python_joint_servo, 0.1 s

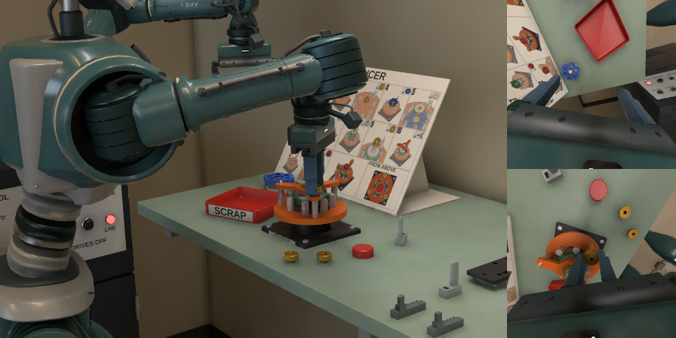R joints 102 15 -104 93 -79 78 121, 446 -10 112, 1 1 -100, -71 -70 -1, 25. L joints 128 60 -118 102 -71 92 -67, 439 319 223, 0 0 -100, -97 26 0, 110. Torso joints 390. Base. Camera -191 -1375 554, 34 90 -26, 93 -36 -4
right.servo_j([1.784, 0.263, -1.820, 1.619, -1.379, 1.364, 2.104])
right.gripper.move(0.025)
left.servo_j([2.238, 1.044, -2.060, 1.779, -1.240, 1.604, -1.173])
left.gripper.move(0.110)
torso.move(0.390)
base.move(0.000, 0.000, 0.000)

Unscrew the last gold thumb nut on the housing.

right.servo_j([1.757, 0.267, -1.787, 1.619, -1.407, 1.393, 1.570])
right.gripper.move(0.017)
